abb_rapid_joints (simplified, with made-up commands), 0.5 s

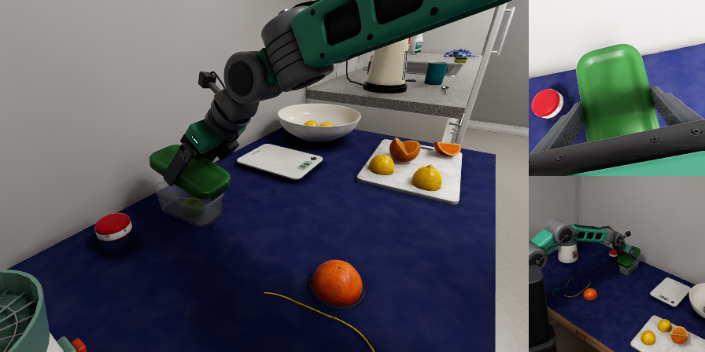R joints 73 44 9 66 -7 20 -5, 330 -720 120, 31 -59 -75, -88 -47 0, 97. Torso joints 491. Camera 457 -169 388, -42 -77 -47, -87 49 -2
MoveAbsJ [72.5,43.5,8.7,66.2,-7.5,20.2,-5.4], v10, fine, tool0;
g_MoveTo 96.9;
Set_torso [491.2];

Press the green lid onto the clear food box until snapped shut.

MoveAbsJ [72.4,45.1,9.4,65.8,-7.2,18.2,-5.7], v40, fine, tool0;
g_MoveTo 87.1;
